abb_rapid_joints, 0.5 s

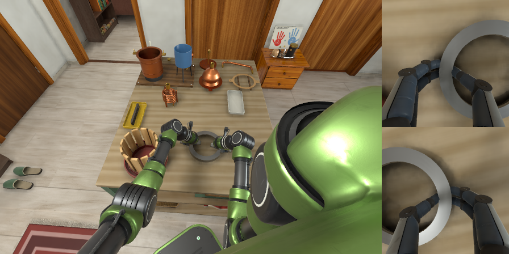R joints 42 -12 113 39 -82 86, 409 -426 780, 24 -24 -94, -69 -72 1, 14, tips 0 -15 145, 12 16 146, -12 17 146. L joints -44 41 41 43 -68 72, 522 -307 779, 25 -23 -94, -69 -72 -1, 13, tips 0 15 144, 12 -16 146, -12 -15 145. Torso joints 596. Base. Head -32 53. Camera 96 -42 1594, 51 -32 -80, -53 -85 0
T_ROB_R: MoveAbsJ [41.8,-12.2,113.2,39.4,-81.9,85.5], vmax, fine, tool0;
T_ROB_R: g_MoveTo 14.0;
T_ROB_R: Set_thumb [0.0,-14.7,144.7];
T_ROB_R: Set_index [11.5,16.0,146.1];
T_ROB_R: Set_middle [-11.5,16.7,145.6];
T_ROB_L: MoveAbsJ [-44.5,40.8,40.8,42.9,-68.0,71.5], vmax, fine, tool0;
T_ROB_L: g_MoveTo 13.2;
T_ROB_L: Set_thumb [0.0,14.7,144.0];
T_ROB_L: Set_index [11.5,-15.7,145.6];
T_ROB_L: Set_middle [-11.5,-15.4,145.0];
Set_torso [596.0];
Set_base [0.0,0.0,0.0];
Set_head [-31.9,52.9];

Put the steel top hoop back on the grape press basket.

T_ROB_R: MoveAbsJ [41.8,-10.2,123.7,39.3,-91.4,93.5], vmax, fine, tool0;
T_ROB_R: g_MoveTo 0.0;
T_ROB_R: Set_thumb [0.0,-3.3,140.0];
T_ROB_R: Set_index [11.5,5.8,142.4];
T_ROB_R: Set_middle [-11.5,7.6,143.1];
T_ROB_L: MoveAbsJ [-44.3,38.0,58.0,40.5,-78.9,81.3], vmax, fine, tool0;
T_ROB_L: g_MoveTo 0.3;
T_ROB_L: Set_thumb [0.0,-1.3,137.1];
T_ROB_L: Set_index [11.5,-2.1,141.0];
T_ROB_L: Set_middle [-11.5,-2.4,141.0];
Set_base [0.1,0.0,0.0];
